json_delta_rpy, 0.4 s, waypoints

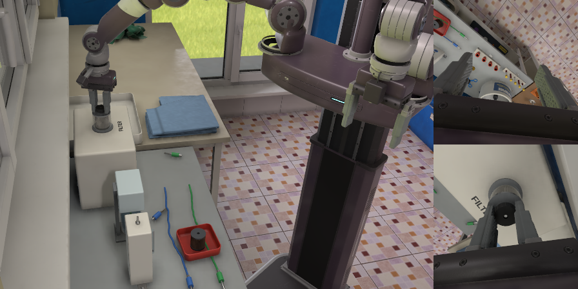R 432 -568 288, 0 -1 -100, 60 -80 1, 29. L 340 235 546, 0 0 -100, 0 100 0, 94. Base. Camera 1147 528 1019, -63 -54 -55, -68 73 6

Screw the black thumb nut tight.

{"right": {"position": {"x": 0.5, "y": 0.2, "z": -0.5}, "rotation": {"roll": 0.1, "pitch": 0.2, "yaw": -1.7}, "grip": 0.53}, "left": {"position": {"x": 0.1, "y": 0.1, "z": 0.0}}, "base": {"forward": -0.1, "left": -0.1, "turn_left": 0.0}}
